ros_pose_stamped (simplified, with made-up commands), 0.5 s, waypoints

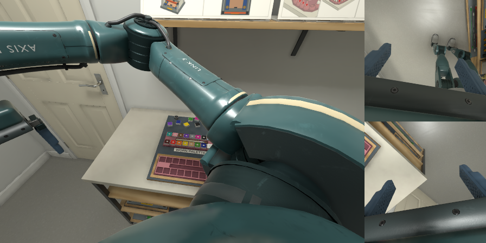R 416 16 345, 0 0 -100, 0 100 0, 110. L 347 350 357, 0 0 -100, 0 -100 0, 110. Base. Head -52 41. Camera 81 -66 590, 47 -59 -66, -78 -62 0
right_pose: {position: {x: 0.4159, y: 0.0157, z: 0.3454}, orientation: {x: 0.000, y: 1.000, z: 0.000, w: 0.000}}
right_gripper: {position: 0.1100}
left_pose: {position: {x: 0.3472, y: 0.3499, z: 0.3566}, orientation: {x: 1.000, y: 0.001, z: 0.001, w: 0.000}}
left_gripper: {position: 0.1100}
base: {forward: 0.0000, left: 0.0000, turn_left: 0.000}
head: {pan: -0.901, tilt: 0.721}

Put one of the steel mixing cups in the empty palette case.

right_pose: {position: {x: 0.3801, y: -0.0330, z: 0.2997}, orientation: {x: 0.101, y: 0.995, z: 0.000, w: 0.001}}
right_gripper: {position: 0.0606}
base: {forward: -0.0001, left: -0.0001, turn_left: 0.000}
